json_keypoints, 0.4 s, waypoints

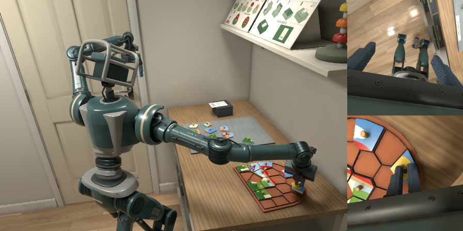R 229 -808 53, 32 -4 -95, -11 -99 0, 11. L 386 158 388, 0 0 -100, 0 -100 0, 110. Base. Camera -760 -851 834, 75 49 -44, 52 -85 -7
{"right": {"points": [190.2, -803.6, 166.9, 230.8, -792.7, 53.5, 227.3, -823.3, 53.5]}, "left": {"points": [385.6, 158.2, 508.4, 385.8, 93.1, 388.4, 385.6, 223.1, 388.3]}, "base": [0.0, 0.0, 0.000]}

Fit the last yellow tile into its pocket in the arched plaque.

{"right": {"points": [190.5, -803.6, 148.1, 230.7, -797.9, 34.7, 228.6, -817.8, 34.7]}, "left": {"points": [385.4, 158.2, 508.7, 385.5, 93.1, 388.7, 385.3, 223.1, 388.6]}, "base": [0.1, 0.1, 0.000]}
